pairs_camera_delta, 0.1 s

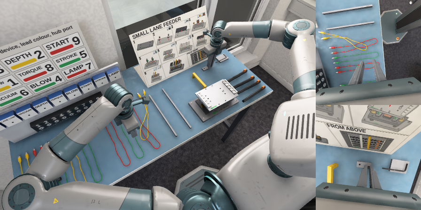R 331 -256 1183, 4 52 85, 87 -44 23, 8. L -111 112 802, 4 52 85, 50 73 -47, 32. Base. Camera 1775, -4 -52 -85

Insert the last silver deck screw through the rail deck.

R: position x=+0 y=-3 z=-4 rotation rx=+0.0 ry=+0.0 rz=+0.0 grip=-8 | L: position x=+0 y=+0 z=+0 | base forward=+0 left=+0 turn_left=+0.0
